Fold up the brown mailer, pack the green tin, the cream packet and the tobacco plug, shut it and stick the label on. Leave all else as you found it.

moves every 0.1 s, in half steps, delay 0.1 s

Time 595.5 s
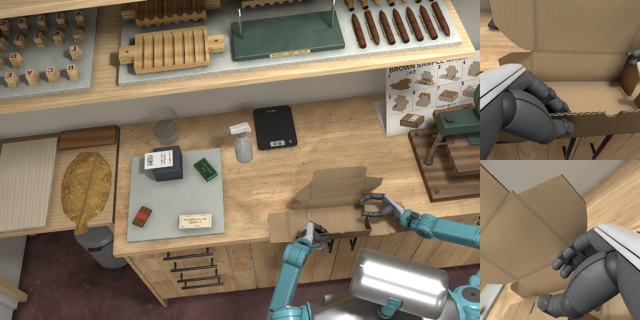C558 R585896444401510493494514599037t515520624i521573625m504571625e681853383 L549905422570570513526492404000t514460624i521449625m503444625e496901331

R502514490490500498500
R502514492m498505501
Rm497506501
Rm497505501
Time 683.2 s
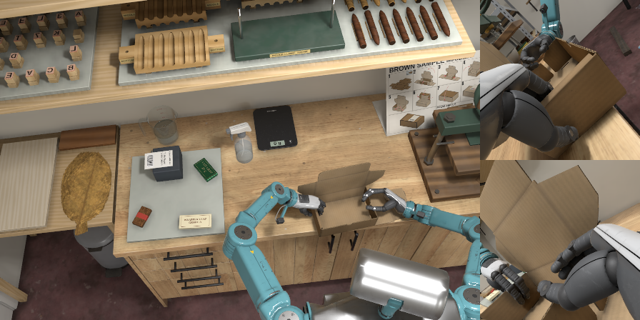C558 R589900449404510475473482595019t524534623i521568625m506568625e667854393 L541909446524597502403524492016t515469625i521437625m504437625e476837390

L501500504t500494500i501500500m500505500
Li501500500m500505500
L503500503t500494500i499500500m500500499
Lt500495500i499500500m500499499
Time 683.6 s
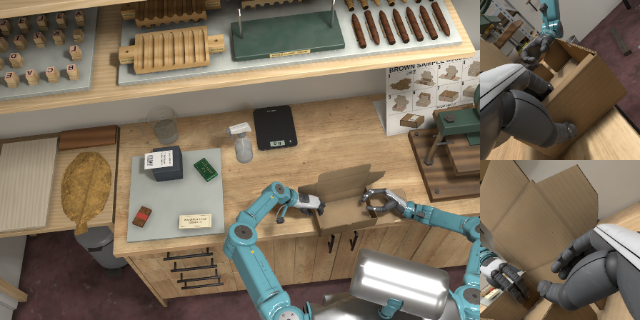C558 R589900449404510475473482595019t524534623i521568625m506568625e667854393 L541909446524597502403524492010t515464625i522437625m504440626e476837390

L503500503t500494498i499504499m500504499
Lt501484493i500511496m501509497
L505502503t503475488i499517494m501512496
Lt503473487i499515494m500509496
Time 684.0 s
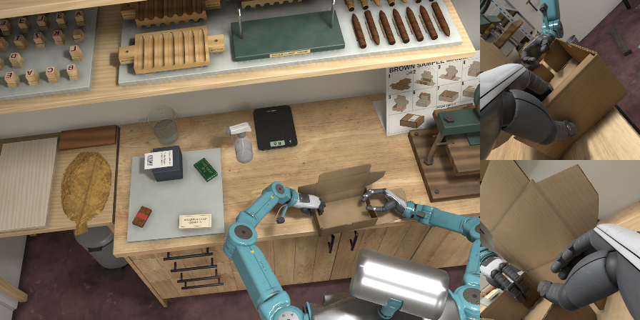C558 R589900449404510475473482595019t524534623i521568625m506568625e667854393 L541909446524597502403524492005t515461624i521441624m504442625e476837391

Lm500509496
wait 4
R503520495
R503512495
R503496495
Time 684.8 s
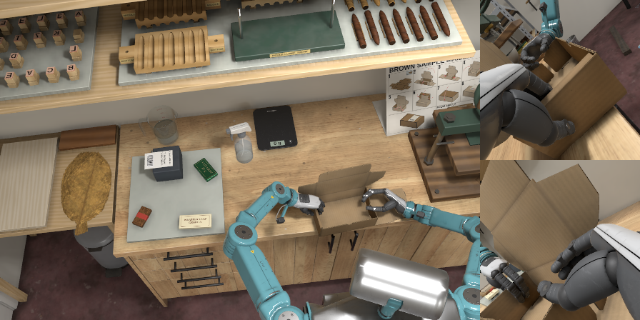C558 R589900449404511475473483595020t523533623i521568625m505568625e668854393 L541909446524597502403524492003t515461624i520441624m504443625e476837391

R501480494498500500500t493499501i500495500m499494500
R495472493508494493500t496509498i500490499m500492499
R489470494517490487500t500521493i500484496m500489497 L500498500
R483478492524486483500t502526490i499483494m500491497
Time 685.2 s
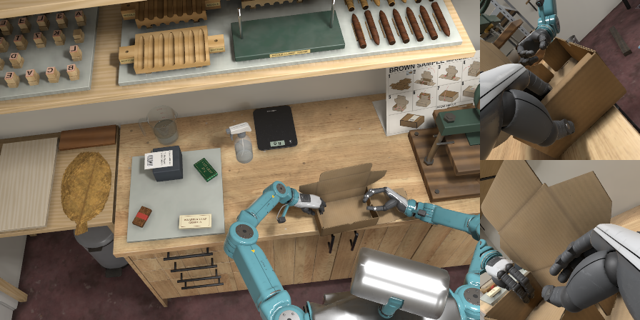C558 R589895447405517472469480593004t517540622i521558624m504560624e671849393 L542909447524597502403524492003t515460624i520441624m504442625e477837391

R483486494527486479500t499493503i500504502m500501502
R483488492527486477500t499491505i500503503m500500503
R482488490527484477500t499493504m500499502
R482488490527484477500t499501501i500497500m500495500
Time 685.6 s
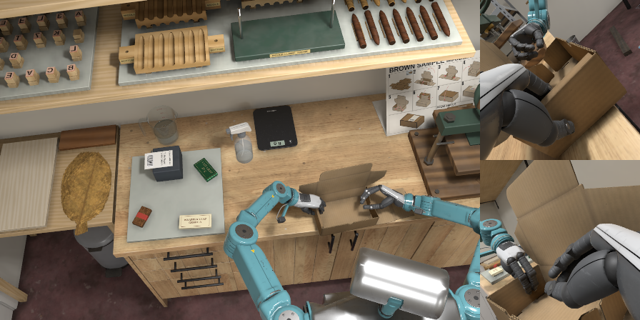C558 R585893445413538468455468584006t515537624i521558625m504557626e671843395 L542909447524597502403524492003t515460624i520441624m504442625e477837391

R479488492529484478500t500504500i500495500m500495500
R481490492528484475500t500505500i500495500m500495500
R480490490528484475500t500504500i500495500m500496500e491458512
R480488490527486477500t500506498i500495498m500497499e489458514
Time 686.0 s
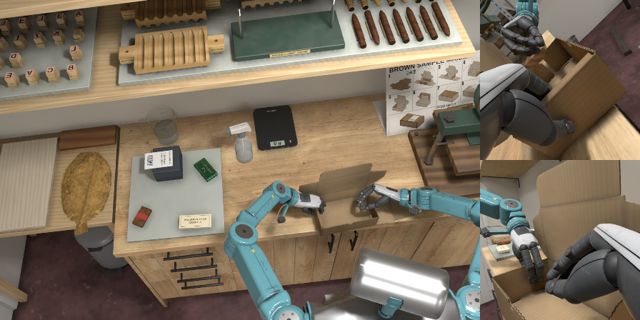C558 R581891443427561469439461568000t515541625i521553626m504551625e669835398 L541909447524597502403524492003t515460624i520441624m504442625e477837391

R480488490527486477500t502517493i499488495m500494497
R482490488527484477500t502520491i499487494m500493496
R480490488527484477500t501510496i500493497m500497498
R478490489527484477500t501501500i500498499m500500501
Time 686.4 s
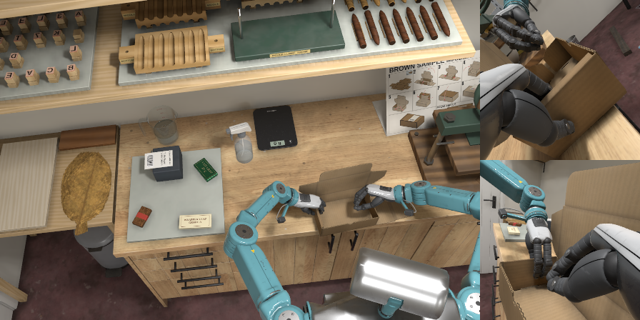C558 R578890441439576475427460555000t514544623i521552625m504549624e667827400 L542909447524597502403524492003t515460624i520441624m504442625e477837391

R480490490527484477500i500499500m500500501
R480490488527486477500
R480490488527486477500t500502499m500499499
R480490488527484477500i500497499
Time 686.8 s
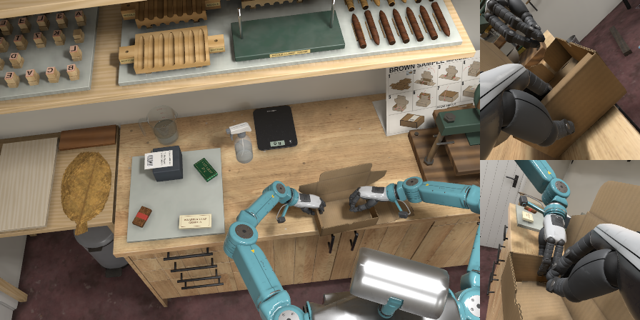C558 R574889439456588486415463538000t515543624i521553626m504550625e663818401 L541909447524597502403524492003t515460624i520441624m504442625e477837391

R478490487527484477500
R478492487528484475500
R480494488528486475500
R480494488529486478500
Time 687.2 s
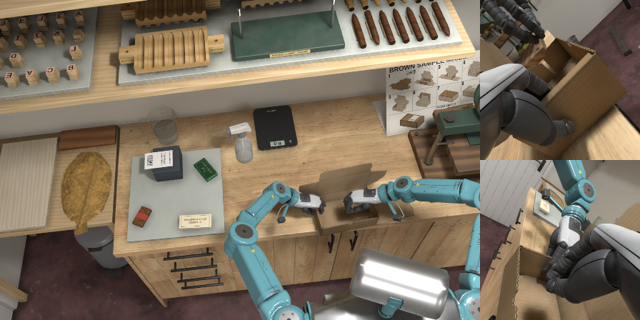C558 R570887437474597503405474520000t515542624i521552625m504549625e656807403 L541909447524597502403524492003t515460624i520441624m504442625e477837391

R478496487527484477500
R478496489527484477500
R474498488527484477500t501504499i499497499
R454500486521480478500
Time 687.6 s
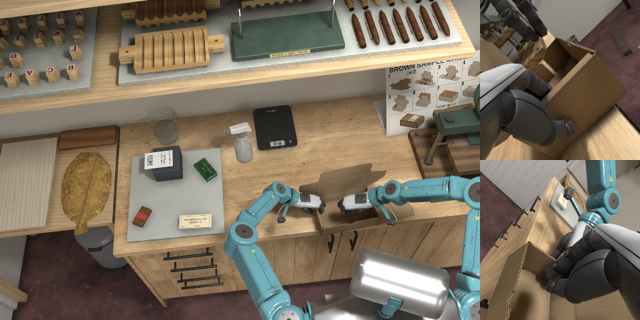C558 R566886435487597518401486506000t515542624i521552625m504549625e645797402 L541909447524597502403524492003t515460624i520441624m504442625e477837391

R432504483515474477500
R417510484513470476500i500497499
R419514487511472478500t500503499
R436522493508478483500
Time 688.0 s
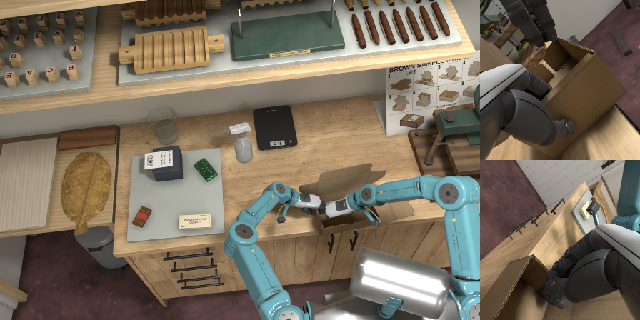C558 R551888433499596527401503486000t515543624i521552625m504550625e620792401 L541909447524597502403524492003t515460624i520441624m504442625e477837391

R457530499506486489500i500498499e443524500
R479530504503492495500e476528507
R492520507e494522509
R499510504
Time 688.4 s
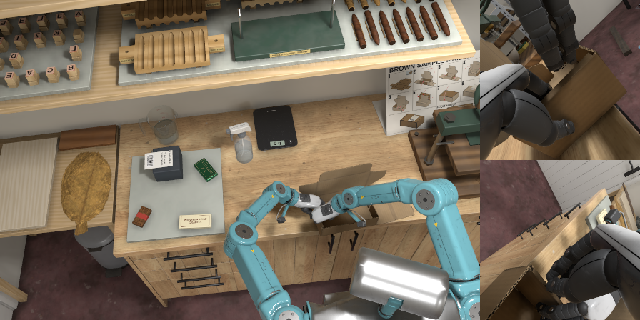C558 R545894433503596529403509479000t515543624i521553625m504550625e612796402 L541909447524597502403524492003t515460624i520441624m504442625e477837391

hold
hold
hold
R498504502t501503499i499497499
R497508503
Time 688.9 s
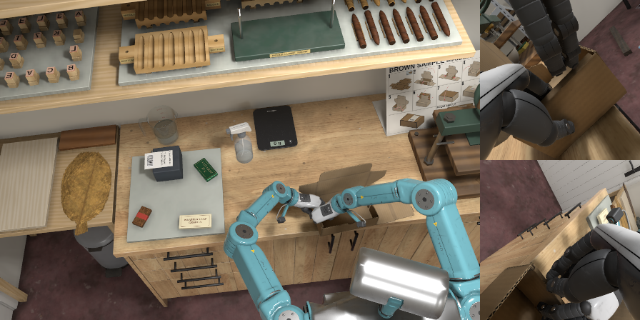C558 R545894434502596529403509479000t515543624i521553625m504550625e612797402 L541909447524597502403524492003t515460624i520441624m504442625e477837391

R495510503
R495508503i500497499
R498508502e503510505
R500510500e507514508
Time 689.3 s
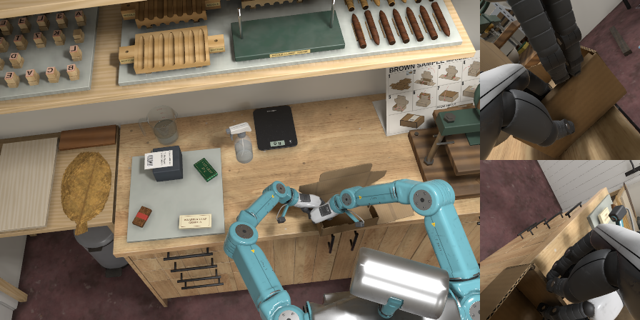C558 R544896434502596529403509479000t515543624i521553625m504550625e612799403 L541909447524597502403524492003t515460624i520441624m504442625e477837391

R502510500t501506498i500495498m501499499e503510505
R502512500e502508502
R500514498e501512504
R502518498e503516507
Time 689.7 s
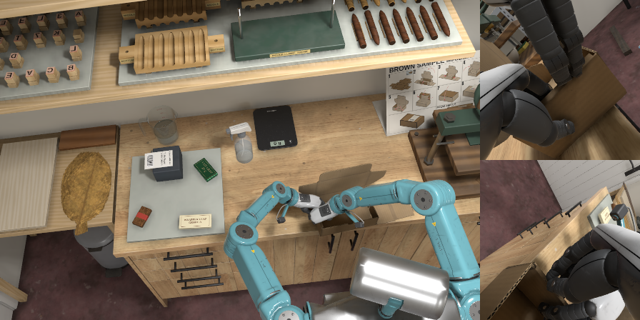C558 R544897434502595530403509479000t514543623i522552625m505550625e613800403 L541909447524597502403524492003t515460624i520441624m504442625e477838391

R502518498i499496499e501512504 Lt502475488
Re501512504
hold
L500498500
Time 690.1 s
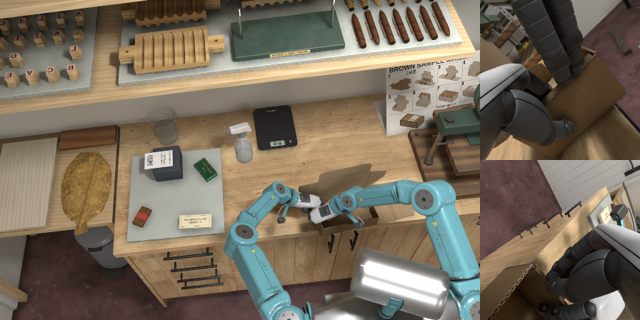C558 R544897434502595530403508479000t514543623i521552625m505550624e613801403 L541909447524597502403524492003t515460624i520441624m504442625e477837391

hold
hold
Lt502479491i501511497m500508497
Lt501482492i501509497m500507497
Lt501485494i501507498m500506497
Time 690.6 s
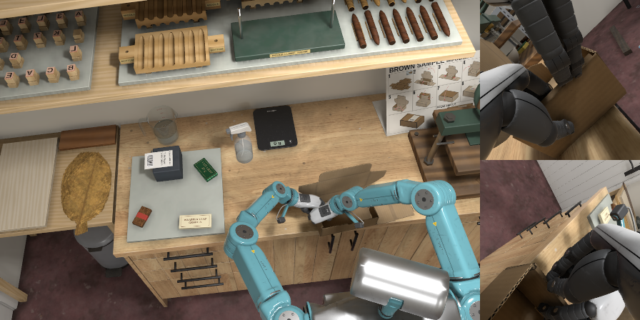C558 R544897434502595530403508479000t514543623i521551625m505550624e613801403 L541909447524597502403524492004t515460624i521441625m503442625e477837391

Lt501486495i500506498
Lt501487495i500505498m501505498
Lt501488495m501504498
Li500504498
Lt500489496
Li499504499
hold
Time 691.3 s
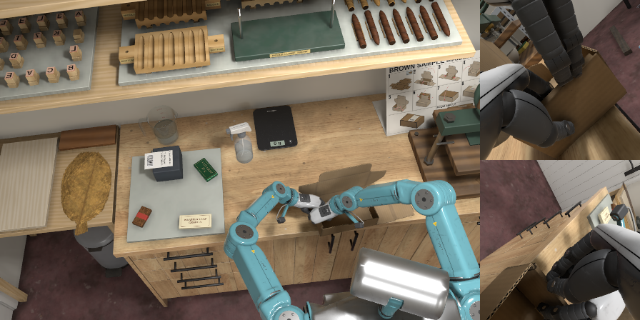C558 R544897434502595530403508479000t514543623i521551625m505550624e613801403 L541909447524597502403524492005t515461624i522440625m504442625e477838391

Lt501490497
R504520499
hold
R504522499
R504524501
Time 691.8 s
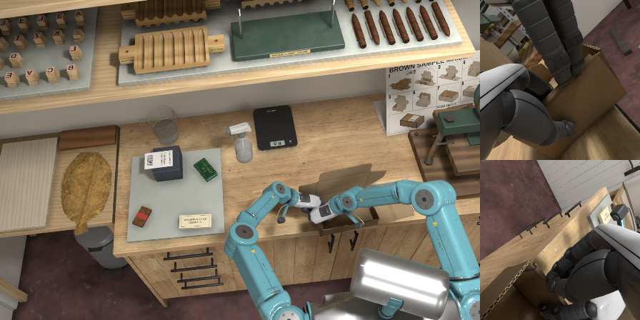C558 R544897434502595530403508479000t514543623i521551625m505550624e613801404 L541909447524597502403524492005t514461624i521440625m504442625e477837391

R504526501e505520507
Re506524509
R506528499
Rt502507498i500496498m500498499
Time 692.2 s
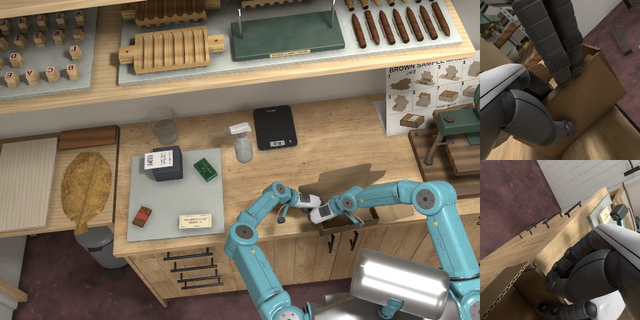C558 R544897434501595530403508479000t514543624i521551625m505550624e614802404 L541909447524597502403524492005t514461624i521440625m504442625e477838391

Rt502508497i500495498
Rt502510497m500497499
Ri499494498
Rt502511497i499493498
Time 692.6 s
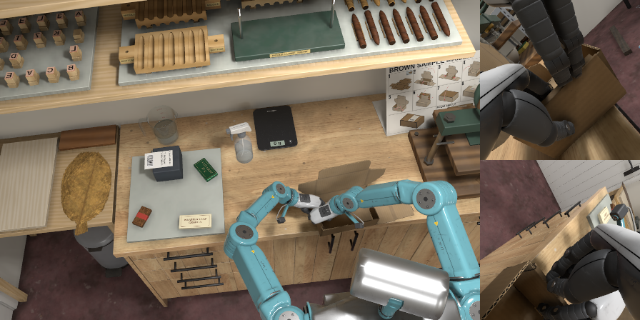C558 R544897434501595530402508479000t514543624i521551625m504549624e614802404 L541909446524597502403524492005t514461624i521440625m504442625e477838391

Rt503512496i499493497m500496499
R504526501t503513495i500492496m500496498
R506518501t503514494
R506508499t503515494i499491496m500496498
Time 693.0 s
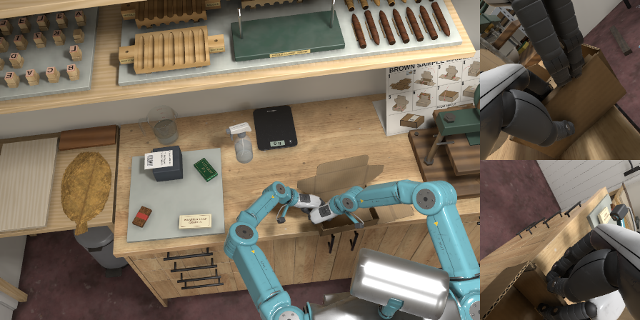C558 R544897434502595530403508479000t514544623i522551625m504549624e614801404 L541909447524597502403524492005t514461624i521440625m504442625e477838391

R504498499t503516494i498490496
R502490498t503516494m501495498
R498488500500500502500t503511496i499492497m501498499
R494492499501500504500t502499499i500501499m500506500e511504504
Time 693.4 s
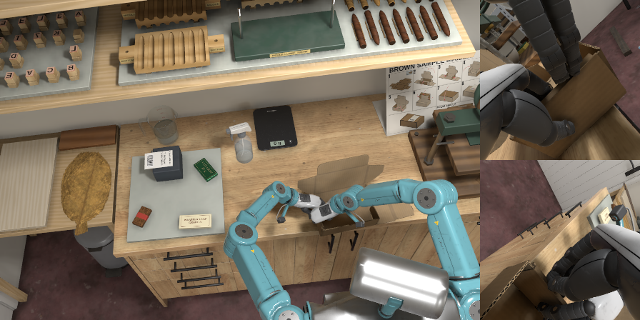C558 R544895434502596529403508479000t514545623i520552625m504549625e615800404 L541909446524597502403524492005t515461624i521440625m504442625e476837391

R492496500501500506500t501489501i501508500m500511501
R490496500498500510500t501488501i501509500m500508500
R490498500498500510500m500507500
R492498500500500508500m500504500
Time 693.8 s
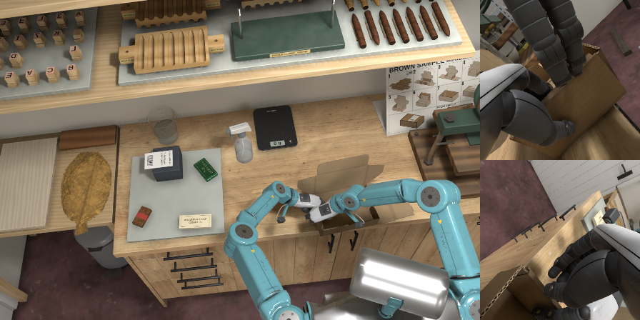C558 R542894434496596529402503479011t515534624i521561625m504559625e618803405 L541909447524597502403524492005t515461624i521440625m504442625e477837391

Rt500498500
R498500498500500502500
hold
hold
hold
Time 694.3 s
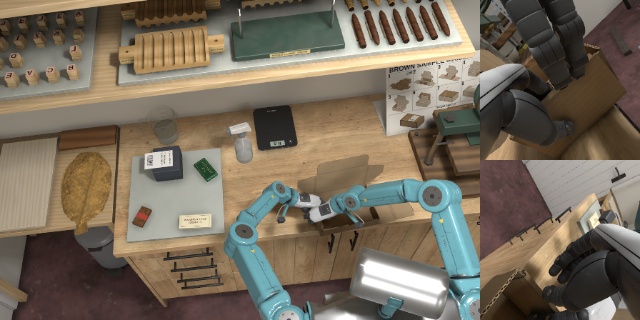C558 R541894434494596529402500479015t515532624i521562625m504562625e619803406 L541909447524597502403524492005t515461624i521440625m504442625e477837391

R500504500
R500510500
R500512500
R500510500
R500508500 Lt502490496i500505498
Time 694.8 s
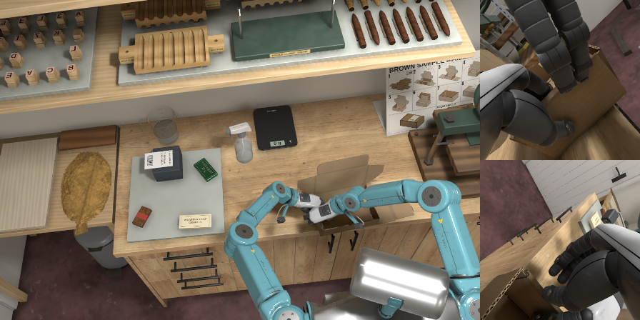C558 R541896434494596529402500479015t515532624i521562625m504562625e619805406 L541909447524597502403524492005t515461624i521440625m504442625e477837391

R502510500
R502514500
R502516500
R502520500t501498501
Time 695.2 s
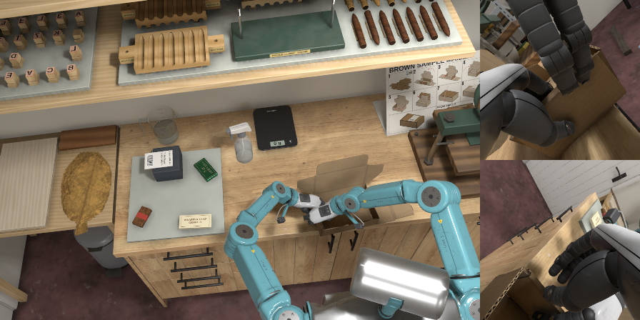C558 R542897434494595529402501479013t514533624i521562625m504562625e619805406 L541909447524597502403524492005t515461624i521440625m504442625e477837391

R502522500
hold
Rt502496502
Rt503495502
